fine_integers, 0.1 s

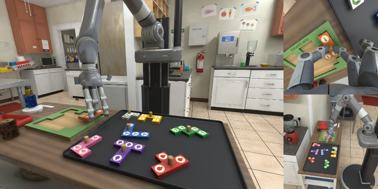R 489 -208 64, 5 3 -100, 70 71 6, 8, tips 0 -17 175, 30 95 176, 0 15 178, -30 94 176. Base. Camera 1045 170 292, -94 -24 -25, -24 97 -3
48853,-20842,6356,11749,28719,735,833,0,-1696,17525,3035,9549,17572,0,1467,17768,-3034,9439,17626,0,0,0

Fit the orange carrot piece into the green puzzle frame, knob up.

48871,-20850,6046,11699,28600,735,0,0,-3,16787,3034,9514,17587,0,-1253,16426,-3034,9436,17625,10,0,6
